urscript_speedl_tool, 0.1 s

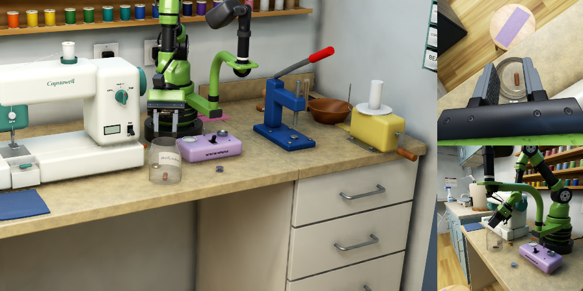R -110 637 1730, 3 74 -67, -100 0 -5, 35. Camera 781, 1 36 93, 100 -4 0

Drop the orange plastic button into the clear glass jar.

speedl(in_tool([0.013, 0.011, -0.001, -0.07, 0.01, 0.16]), a=5)
rq_move(161)
